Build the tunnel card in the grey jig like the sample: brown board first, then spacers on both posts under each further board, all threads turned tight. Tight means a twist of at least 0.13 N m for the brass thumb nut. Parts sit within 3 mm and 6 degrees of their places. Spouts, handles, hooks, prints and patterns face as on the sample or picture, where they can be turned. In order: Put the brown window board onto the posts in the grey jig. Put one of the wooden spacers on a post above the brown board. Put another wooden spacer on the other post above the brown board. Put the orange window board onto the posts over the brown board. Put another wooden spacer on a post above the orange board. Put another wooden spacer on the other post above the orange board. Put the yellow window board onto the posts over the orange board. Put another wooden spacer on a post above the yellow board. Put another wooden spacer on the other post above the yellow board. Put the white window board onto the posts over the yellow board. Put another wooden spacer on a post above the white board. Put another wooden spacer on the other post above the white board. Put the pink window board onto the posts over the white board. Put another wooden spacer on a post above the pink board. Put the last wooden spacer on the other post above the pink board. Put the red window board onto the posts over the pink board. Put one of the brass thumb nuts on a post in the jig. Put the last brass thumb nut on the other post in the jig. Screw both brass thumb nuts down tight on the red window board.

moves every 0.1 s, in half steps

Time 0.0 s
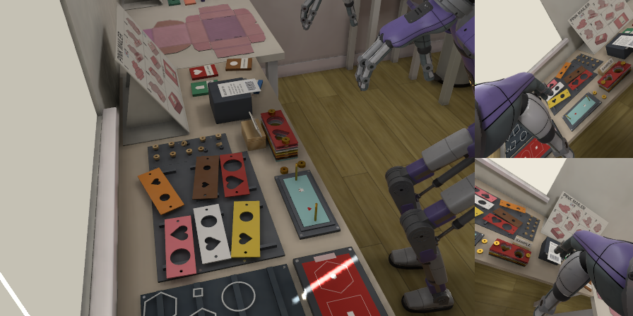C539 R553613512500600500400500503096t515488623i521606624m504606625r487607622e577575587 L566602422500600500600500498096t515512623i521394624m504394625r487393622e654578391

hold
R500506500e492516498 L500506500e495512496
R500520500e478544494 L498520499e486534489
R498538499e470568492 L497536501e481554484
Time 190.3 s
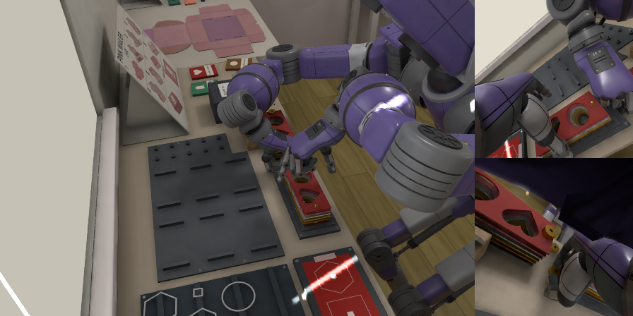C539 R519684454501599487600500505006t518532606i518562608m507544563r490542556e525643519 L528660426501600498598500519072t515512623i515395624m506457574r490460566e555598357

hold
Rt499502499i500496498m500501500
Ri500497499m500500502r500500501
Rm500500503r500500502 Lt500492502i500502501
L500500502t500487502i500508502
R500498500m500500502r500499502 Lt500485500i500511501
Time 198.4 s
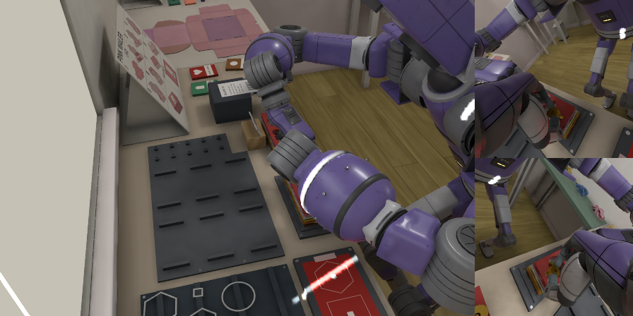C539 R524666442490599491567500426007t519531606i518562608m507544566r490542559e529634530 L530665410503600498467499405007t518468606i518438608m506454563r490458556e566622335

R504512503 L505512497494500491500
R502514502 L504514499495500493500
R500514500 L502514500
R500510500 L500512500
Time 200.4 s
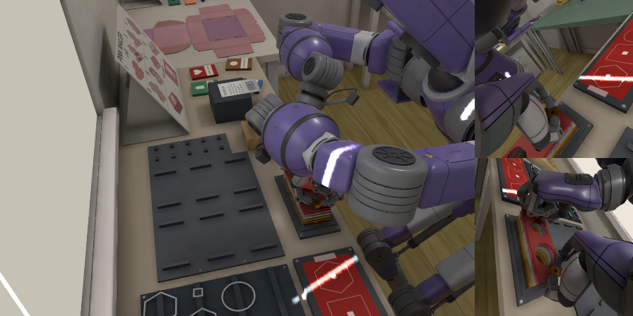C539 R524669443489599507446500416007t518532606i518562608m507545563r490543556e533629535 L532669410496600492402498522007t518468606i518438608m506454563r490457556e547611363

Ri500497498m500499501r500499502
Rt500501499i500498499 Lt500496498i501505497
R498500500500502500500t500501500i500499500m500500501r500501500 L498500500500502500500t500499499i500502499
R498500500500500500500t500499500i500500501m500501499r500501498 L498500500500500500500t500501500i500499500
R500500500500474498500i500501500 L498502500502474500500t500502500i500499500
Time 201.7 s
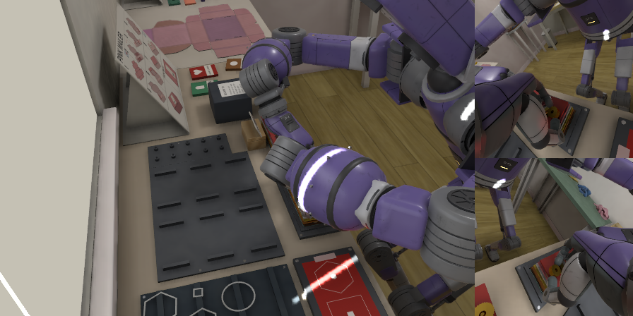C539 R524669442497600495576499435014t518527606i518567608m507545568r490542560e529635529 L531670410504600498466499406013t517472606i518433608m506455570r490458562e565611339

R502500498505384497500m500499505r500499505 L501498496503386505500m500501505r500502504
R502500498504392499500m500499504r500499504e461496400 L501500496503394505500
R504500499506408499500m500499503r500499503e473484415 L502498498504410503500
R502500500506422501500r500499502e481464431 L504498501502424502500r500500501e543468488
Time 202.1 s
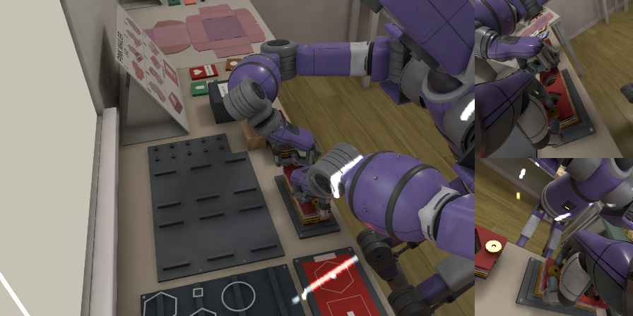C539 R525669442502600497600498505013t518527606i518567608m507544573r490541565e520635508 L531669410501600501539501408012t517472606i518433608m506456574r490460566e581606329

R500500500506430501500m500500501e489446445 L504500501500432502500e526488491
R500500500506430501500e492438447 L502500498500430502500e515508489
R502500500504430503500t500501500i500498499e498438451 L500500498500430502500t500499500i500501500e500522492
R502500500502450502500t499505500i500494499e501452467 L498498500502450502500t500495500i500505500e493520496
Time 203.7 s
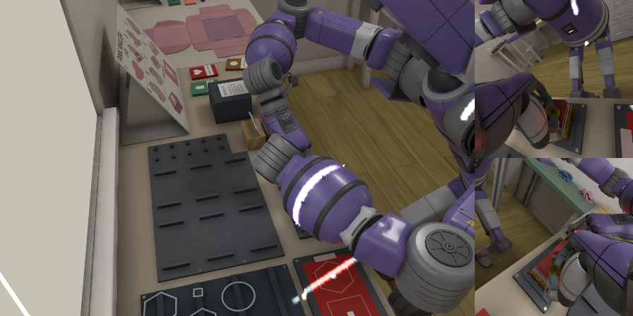C539 R525669442501600499540499408006t518532606i518561608m507544567r490541558e532615532 L531669411502600502428503431005t517468606i519438608m506456566r490460559e560629340

R499502504498598500500 L502502500500598502500
R501502504498584502500m500500497r500501498 L502502498498584502500m500499497r500499498e458490555
R502502502500574500500e525478519 L500502498498574500500t502492496i501510495r500499498e467482550
R502502502500572500500e510504512 L500502498498572500500t502491495i501511494e472462547
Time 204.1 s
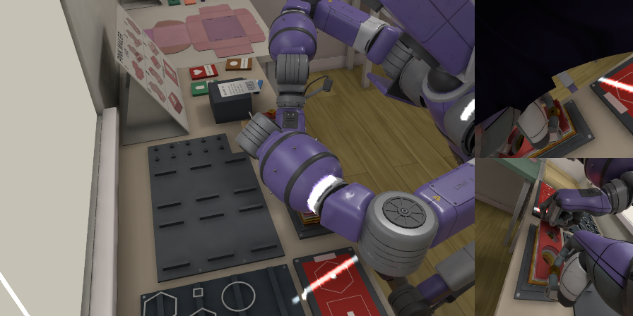C539 R525669443500600498478498402006t518532606i518561608m507544563r490542556e540609540 L532669411503600501401503487006t517468606i518438608m506455563r490458556e550626353

R502502502500570500500e497524505 L500502498500570502500r500499499e479446545
R500502502500558502500t500506497i501494497m500501500e490524500 L500502498500558502500t500495498i501506497e487446532
R500500500500532502500t500501500i500499500m500500501 L499500496500532502500t499499500i500501500r500500501e496462520
R498500500500512500500t500499500i500501500m500500501 Lt499501500i500499500r500501501
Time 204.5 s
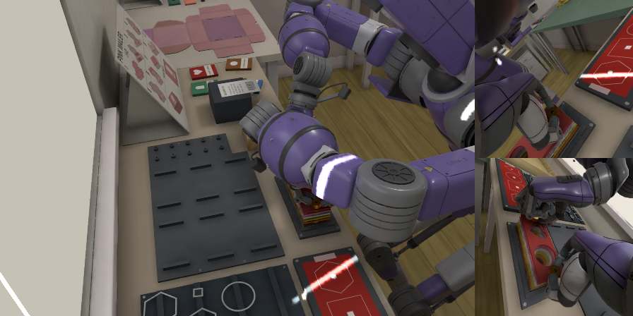C539 R525669443499600498447498415007t518531606i518562608m507544564r490542556e539613540 L532669410502600500402502522007t517468606i518437608m506455563r490458556e547616360

Rt500498500i500502500 L500500498500502500500t500502500i500499500
Rt500497500i500502500 Lt500503500i500498499
Rt500497500i500502500m500500499 L500502500t500503501i500498500
Rt500497500i500502500 Lt500503500i500497500
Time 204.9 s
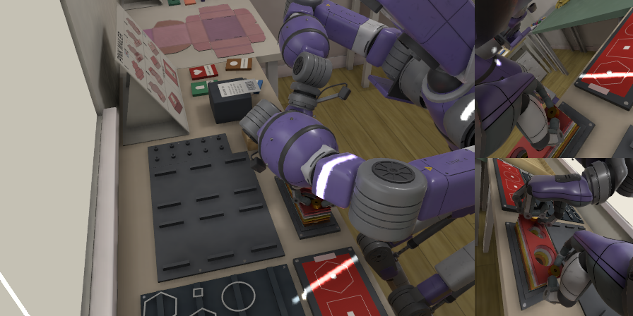C539 R524669443499600498446498416012t518528606i518565608m507544564r490542556e539613540 L532670410502600500402502522011t517472607i518435608m506455563r490458557e547616360

Rt500499500i500502500m500499504r500499504 Lt500501499i500498500m500501503r500501502
R502500500502496500500m500500506r500499505 L500500500500496500500i500499500m500501507r500501505
R502500500502474500500m500500506r500499505 L500500500500474500500t501500500m500502507r500501506
R500500498500446500500m500500506r500499506 L498498500500446500500m500500506r500500506e516498471
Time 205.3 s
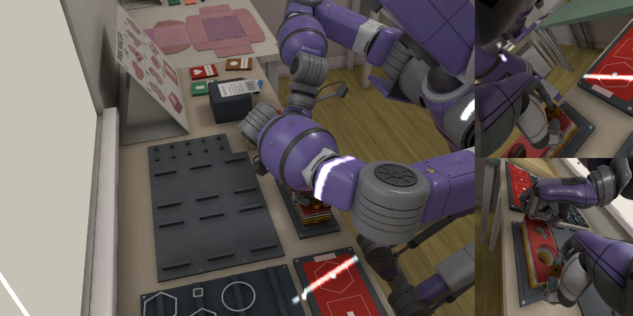C539 R525669443499600499459499409013t518527606i518566608m507544570r490541561e539613540 L532670410502600500400502508012t517473606i518433608m506457570r490460562e547616359

R498500498500430500500m500500505e499520506 L498498500500428500500m500500505r500500504
R498500498500424500500e486542497 L498500500500422500500
R498500498500418500500r500500501e473564482 L498502500500420500500r500500501
R500502498500406500500t499500500r500500501 L498500498500408500500r500500501
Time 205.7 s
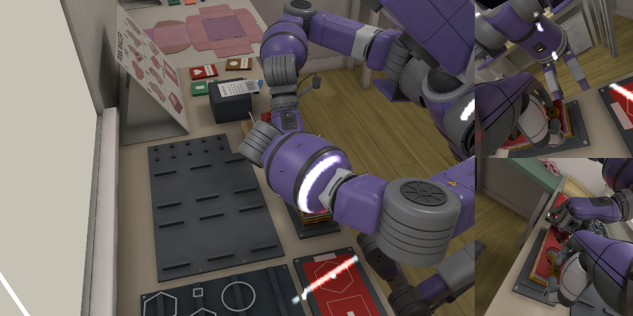C539 R524669443500600499516499401013t518527606i518566608m507544574r490540565e536621539 L531670411502600500413502450012t518473606i518433608m506457574r490460565e554616349

R502502498500392500500 L498498498502394500500e564494425
R503500496500386500500 L499500496502388502500
R502498498500384500500 L499500496500386502500e583484433
R502500498500386500500 L498500498500388500500e583472445
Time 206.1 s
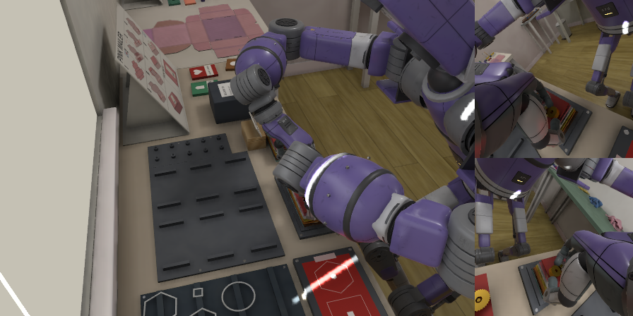C539 R525669442502600498585498448013t517527606i518566608m507544574r490540566e526627524 L531670410500600500481501402012t518473606i518433608m506457574r490460566e569614334

R502500498500390500500e462498405 L500498498502392500500
R502500500502406500500 L502498498502408500500
R500500502502422502500e483492433 L502498500502424500500
R500502502502430502500e489484443 L500500500502432500500e529466500
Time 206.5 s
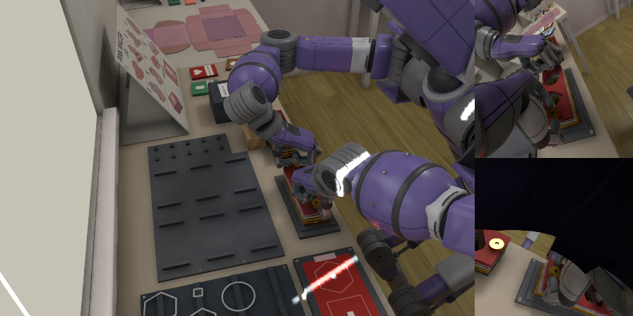C539 R525669442503600499599497512013t517527606i518566608m507544574r490540566e520627506 L531669410499600502545502411012t518473606i518433608m506457574r490460566e582605329

R500500500502432502500e492464447 L502500498500432500500e519486496
R500500498502432502500e498446449 L504500499500430500500e506514493
R500500500502438502500t500504500i500496500e503444458 L500498500500436502500t500496500i500504500e491526494
R500500502502462500500t500505500i500495500e504460472 L496498499500460502500t500495500i500505500
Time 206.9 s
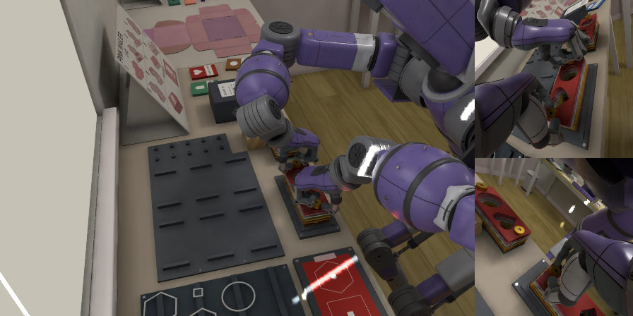C539 R526669442502600501585498553011t517528606i518565608m507544574r490540566e519618496 L532669409499600501579502438011t518472606i518434608m506457574r490460566e584606328

R500500502500496500500i500495500e505474495 L496500499500494500500i500505500e497518495
R500500500500532502500t501500500i500494500e505482517 L498500502500532500500t500502500i501505500e503542486
R500500500500560500500t501501499i501497498 L498500502500560500500i500501500
R498500500500574500500t501506497i501494496m500500497r500500497 L498502502500572500500t500497498i501504497m500500499r500500499e493544493
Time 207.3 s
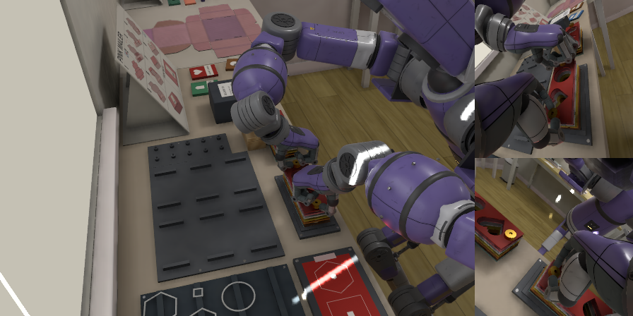C539 R526669442502600501596498529007t517530607i518561608m507544574r490540566e520614499 L531669410499600501560502420009t518472607i518439608m506457574r490460566e584613326

R496502501500578500500t501511495i502491494 L500502502500578500500t500491496i501507495m500500497r500500497e480554498
R498500500500584500500m500500497r500500497 L500502500500584500500t501489496i502509495
R498500500498596500500t501511495i502488494m500500497r500500497 L500500500500596500500m500500497r500500497
R498500502498604500500m500500497e532498594 L500500502500606500500t500490496i502511495m500500497r500500497e433520537
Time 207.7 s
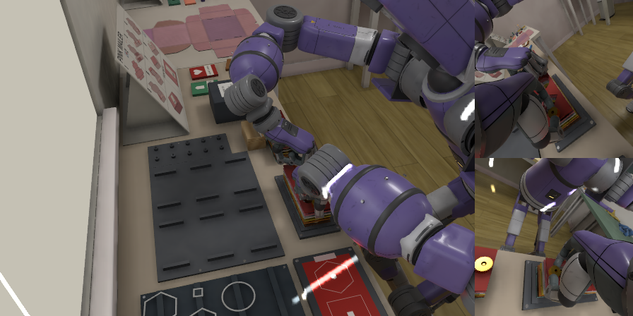C539 R525670442502600499593498463006t517532606i518561608m507544569r490540562e523615513 L531669410500600502498502400006t518468606i518438608m507457570r490460562e577622328

R497500504500612500500m500500497r500500497 L500500502500612500500m500500497
R497500504500614500500m500500497r500501497e551482592 L502502502500614500500m500500497r500500497e415512566
R497500504500610502500 L502502502500612500500m500500497
R499502504498608502500t502510495m500500497r500501497e554464564 L502502500500608500500m500500497r500499497e430502571
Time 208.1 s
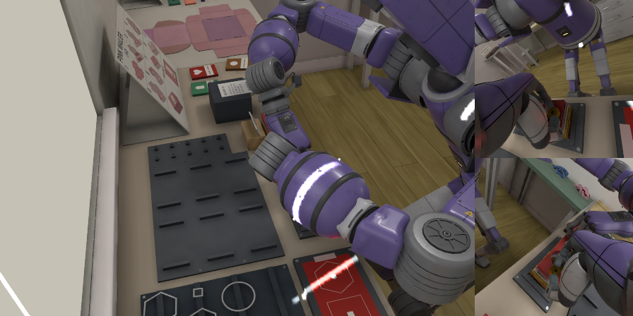C539 R525670442500600499535499406006t517532606i518561608m507544566r490541558e533611532 L531669411502600502424503435005t518468606i518438608m507457566r490459559e559625341

R500500502498592500500 L502502500500592500500
R500500502498578500500 L500502498498578502500t501491496m500499498r500499498
R502500502500570500500i502488494m500501498r500501499e521484517 L500502498498568502500e470490545
R502502502500568500500e507510514 L500502498500568502500e475468544
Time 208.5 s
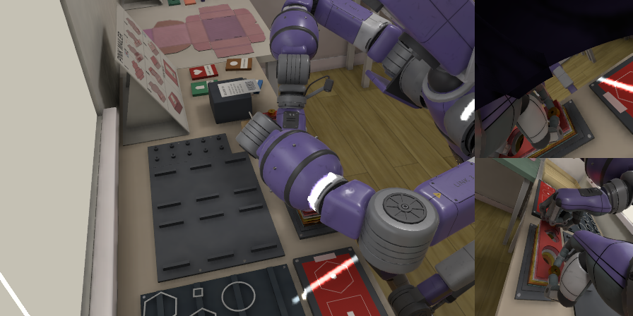C539 R525670443500600499477499403006t518532606i518561608m507545563r490542556e541604538 L532669411502600501401502489006t518468606i518438608m507456564r490458557e550625353

R500502502500570500500e495524505 L500502498500570502500m500499499r500499499e479448543
R500500500500556502500t500505498i501494498e490524500 L500502498500554500500t500495498i501506497e490450537
R500500500500532502500t499500500i500499500m500499501r500499500 L498500498500530500500t499500500i500501500m500501500r500500501
R498500500500494500500t500499500i500501500e496526507 L498500498500494502500t500501500i500499500m500501501r500501501e504476501
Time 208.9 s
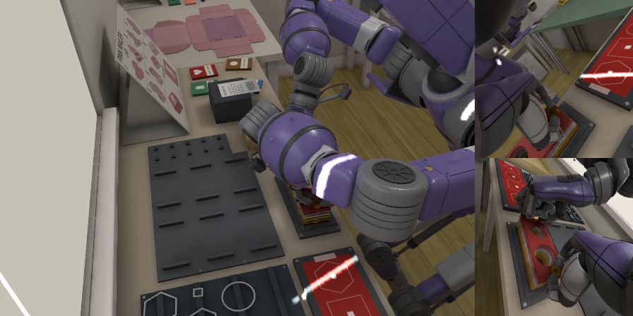C539 R525669443499600498448498415007t517531607i518562609m507544563r490542556e540608539 L532669410502600500402502520007t518468606i518438608m507456563r490458557e547616360

R498500500500458498500t501498500i500502500e499542514 L498500500500458502500t500502500i500498500e512478482
R498502500500436500500t501497500i500502499 L498500500500434500500t500503500i500498500
R498500498500424500500t500497501i500502500e491534502 L498502500500424500500t500503500i500498500
R501500496500420500500t500498500i500503500e478552487 L498500500500420500500i500498500
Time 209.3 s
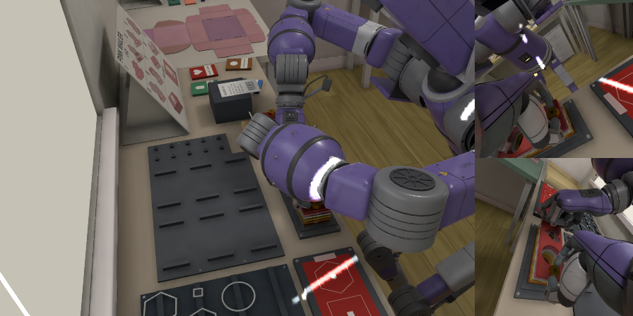C539 R524669443500600498494499400012t518528607i518565608m507544563r490542556e539616541 L532670410501600500404501471011t518472606i518435608m507456564r490458557e551614354

R500500498500410500500m500500502r500500502e465566470 L498500500500410500500m500500502r500501502
R500500498500394500500m500500506r500499505 L498500498502394500500i500499499m500500506r500501505
R503500496500384500500t499500500m500499507r500498506 L499498496502386500500m500501507r500501506
R503502496500384500500m499500506r500499506 L499500496502386500500m500500506r500500506e579488433
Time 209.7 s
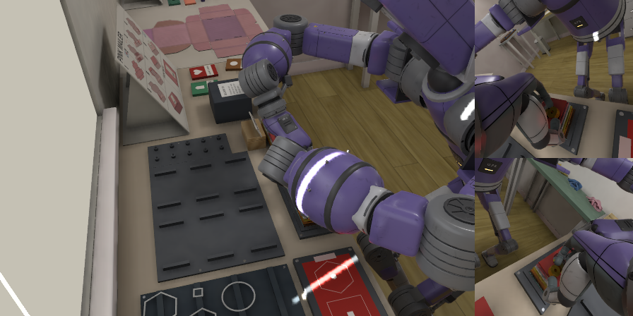C539 R525669442501600499559498419013t518527607i518567608m507543569r490540560e529627530 L531670410501600501445501416012t518472606i518434608m507456569r490460562e564614339

R502502498500388500500m499500505r500500505 L498500498502388500500m500500504r500500504
R502500500500388500500e459496402 L500498498502390500500e581470453
R502500500502408502500m500500502r500500502 L502498498502410500500m500500502
R500500500502442502500 L502498500502444500500
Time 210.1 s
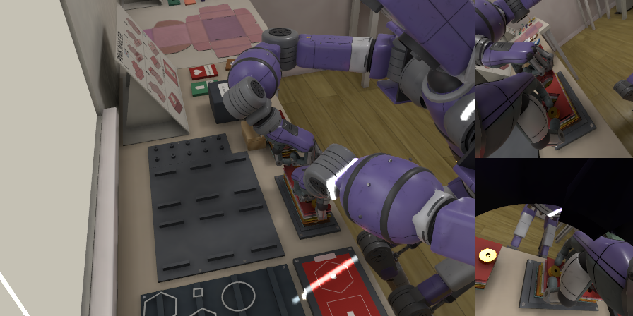C539 R526669442502600499599497490013t517527607i518567608m506543574r490540566e521628511 L531669410500600502525502403012t518472606i518433607m507457574r490460566e580608329

R500500500502468502500e492492470 L500498502502470500500
R500500502502478500500 L500500500500478500500
R500500500502478500500 L500500498500478500500e512478502
R500500500502478502500 L500500500500478500500
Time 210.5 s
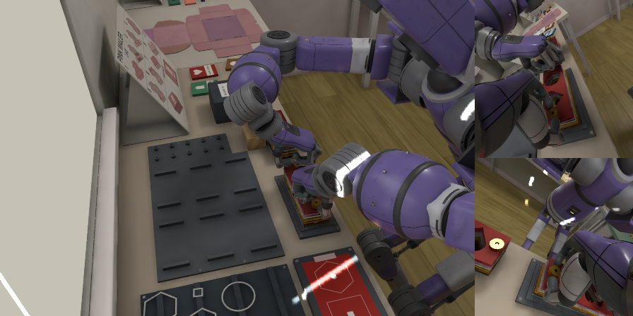C539 R525669442502600500600498508013t517527607i518567608m506543574r490540566e520628506 L531669410499600502542502409012t518472606i518433607m507456574r490460566e583604329

R500500500502478502500 L500500500500478500500
R500500500500478500500 L500500500500480500500
R500500500500480500500e497490485 L500500500500480500500e504496499
R500500500500480500500e499482485 L500500500500478500500e505502497
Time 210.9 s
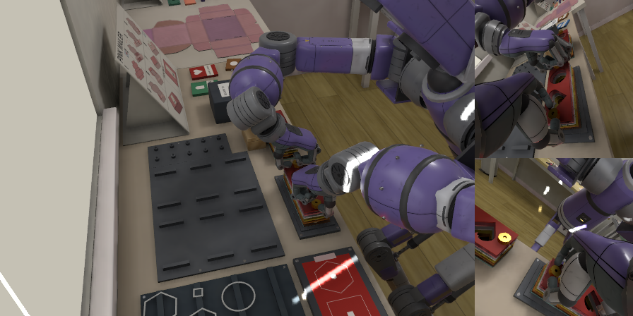C539 R525669442502600500597498525013t517527607i518567608m506543574r490540566e519627502 L531669410499600502556502417012t518472606i518433607m507456574r490460566e584601329

R500500500500478500500e499480484 L502500498500478500500e504502499
R500500500500466500500e499470475 L502500498498466500500e501508496
R502500500500448500500t500501500i500499500e501452464 L502502500498448500500e493518496
R502500500500452500500t500505500i500494500e503454468 L500500500500452500500t500495500i500505500e491522494
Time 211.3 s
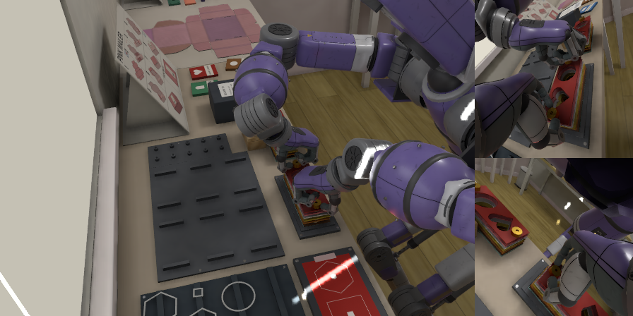C539 R526670442502600501585498552012t517528607i518566608m506543574r490540566e519620497 L531670410499600501578501437012t518472606i518434607m507456574r490460566e584603329

R500500500502474500500 L498498500502472502500
Ri500494500e502488492 Li500505500
Rt500498499i500498498 L498500500500498500500t500502500i501505500e498506500
R500500500t500502498i501495497m500500499r500500499 Lt500499499i500502499
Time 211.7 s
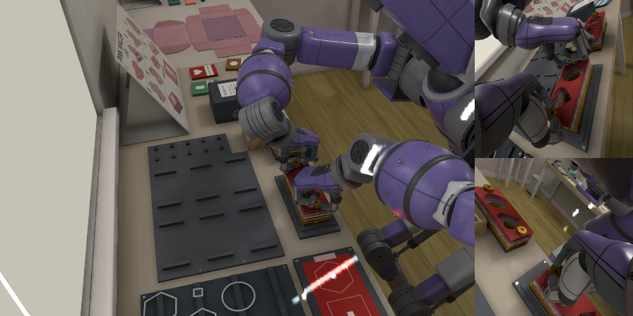C539 R526670442502600502582498558008t517530607i518562608m506543574r490540566e519616494 L531669409498600501582502444008t517471607i518439608m507456574r490460566e583605328

Rt501507496i502491495m500500497r500500497 Lt501494497i501505497m500500497r500500498
Rt501510496i502490495m500500497 L500500500t501489495i502508495r500500497
R500500500500518500500m500500497r500500497 L500500500500518500500m500500497r500500497e504516493
R500500500500546500500t501511495i502489495m500500497r500500497 L500500502500546500500t501489495i502510495m500500497r500500497e503544486
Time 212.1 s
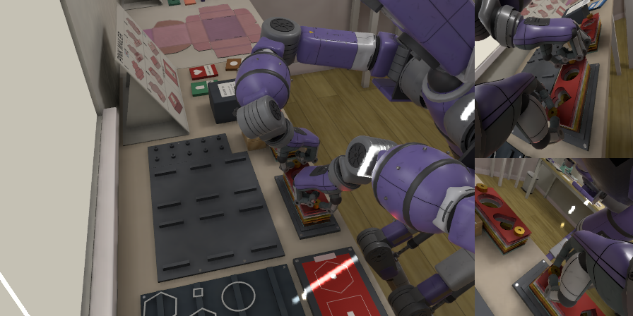C539 R526669442502600501587498549006t517531606i518561608m506543570r490540562e519616495 L531669409498600501576502435006t518469606i519439607m507456571r490460562e584607327

R498500500498566500500m500500497 L500500502500568500500i501511495m500500497r500500497e499560484
R498500500500576500500m500500497r500500497 L500500502500576500500m500500497e485566493
R498500500500578500500 L498500502500578500500m500500497r500499497e473556503
R498500500500568500500m500500497r500501497 L500500502500570500500
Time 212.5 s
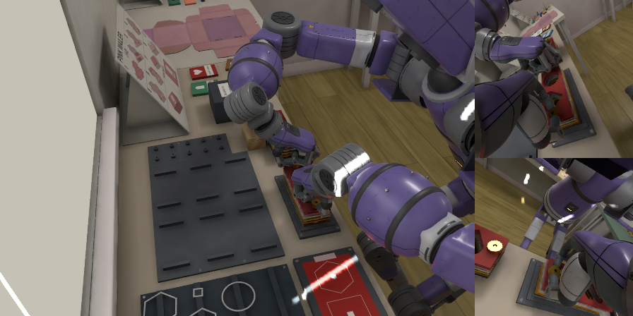C539 R525669442502600500600498501006t517532606i519561608m506543567r490540559e521616506 L531669410499600502537502407006t519469606i518439608m507456567r490459559e581620326

R498500502500548500500 L500500502500550500500m500500497r500499497
R500500502500538500500e511494535 L500500500500538500500
R500500500500534500500m500501498r500501499 L500500500500536500500
R500500500498534500500 L500500500500536500500m500499498r500499499
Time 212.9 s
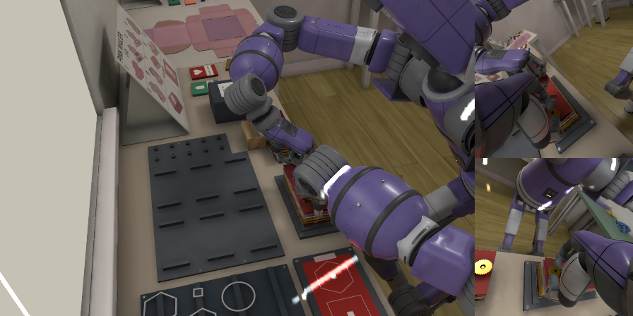C539 R525669442502600500594498466006t517532606i519561608m506544564r490542557e523616514 L531669410500600503501503400006t519469606i518439608m507456564r490458556e576623328

R498500502498536500500 L500500500500536500500
R500500502500542500500t502510495m500501499r500501499e515496538 L500502500498542502500
R500500502502572502500 L502502500498572502500
R497500504502600502500e547480579 L502502500498600500500e427506558
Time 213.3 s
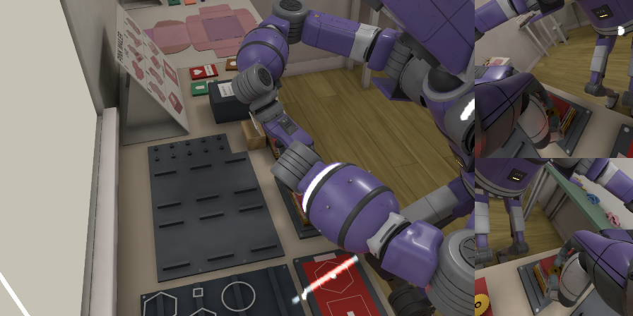C539 R525669442501600499569499427007t517532606i519561608m506545563r490543556e528615524 L531669410500600502456502410006t518468606i518439608m507455563r490457556e568626333

R497500504500608500500 L502502502500610500500
R499500504498602500500e553466562 L502502500500604500500e433502570
R500500502498576500500 L500502500498576500500
R502500502498542500500 L500502500498540500500
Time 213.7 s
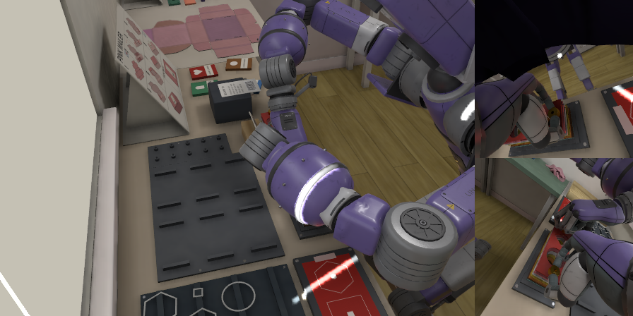C539 R525669443501600498511498401007t518532606i519561608m506545563r490543556e538609537 L532669411502600501411502455006t518468606i518439608m507455563r490457556e554626347

R500500500500526502500 L500502498500524500500
R500500500500522502500 L500502498500522502500
R500500500500522500500 L500502498498522502500
R500500500500522500500 L500502500498522500500
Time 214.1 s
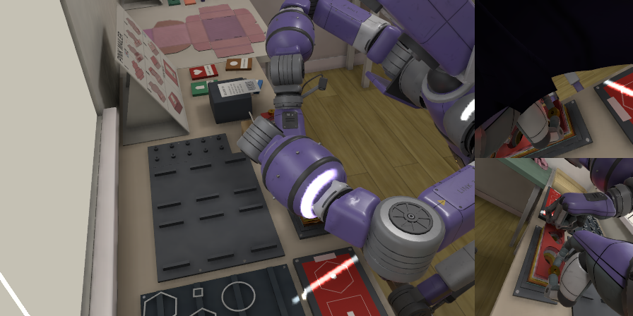C539 R525669443500600498494498400007t518532606i519561608m506545563r490543556e540606538 L532669411502600501404502472006t518468606i518439608m507455563r490457556e551627351

R500500500500520500500 L498502500500522500500e491494514
R500500500500522500500 L500502500500522500500
R500500500500522500500e504498503 L500502500500522502500e493484513
R500500500500522500500 L498502498500522502500e493476515
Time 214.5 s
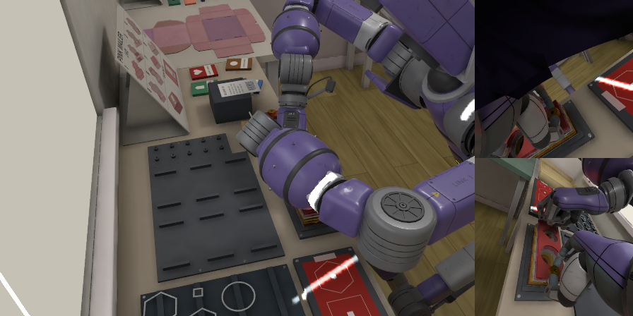C539 R525669443499600498480498402007t518532606i519561608m506545563r490543556e541604539 L532669411502600500401502486006t518468606i518439608m507455563r490457556e549625354

R500500500502536498500e497512504 L500502500500536500500t499490496i502512494e491470525
R500502502502554498500e489526502 L500502500500554500500t499491496i502511494e485454532
R500500502500550500500t501505498i501495498e490526500 L500502500500548500500t500496498i501506497e494456531
R500500500498528502500t499500500i500500501 L498502500500526502500t501500500i500501500e496468520
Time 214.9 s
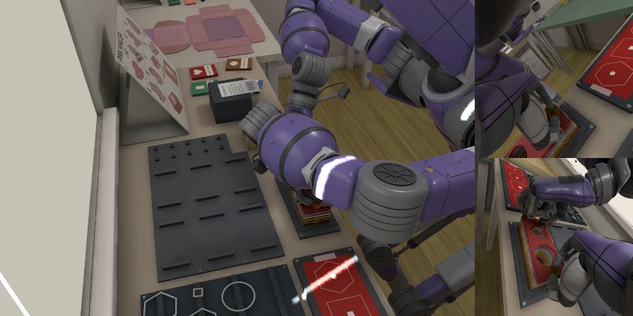C539 R525669443499600499448498415007t518531607i519561608m506545563r490543556e540608539 L532669410503600500402503520006t518468606i518438608m507455563r490457556e547616360

R500500498500492500500t500499500i500501500e496524507 L498500500500490502500t501501500i500499500e504472499
R500500498502456498500t500498500i500502500e497544516 L498500500500456500500t500502500i500498500
R498500500500432500500t500497500i499502499 L498500500500434500500t500503500i500498500
R498500498498422500500t500496501i500503500e491540502 L498500500500422500500t500504500i500497500
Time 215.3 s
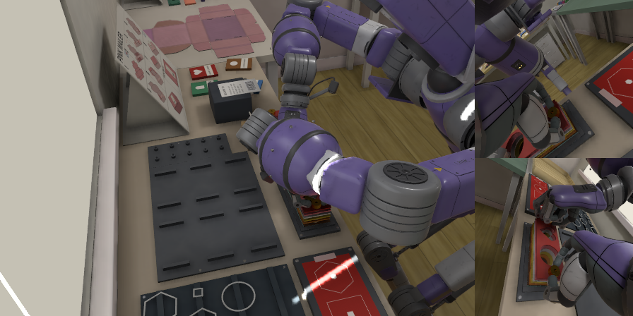C539 R525669443499600499480498402011t518529607i518564609m506545563r490543556e539614541 L532669410502600500401502485011t519471606i518436608m507455563r490457556e550613356

R498500498500418500500t500497500i500503500e478558489 L498500498502418500500t500502500
R498502498500410500500t500499499m500499503r500499502e464566468 L498500498502410500500t499501500m500501504r500501503
R500502498500398500500t500501499i499501499m500499506r500499505 L498500498500398500500m500500506r500502506
R503500496500388500500r500499505 L498500498500390500500m500500506r500502507
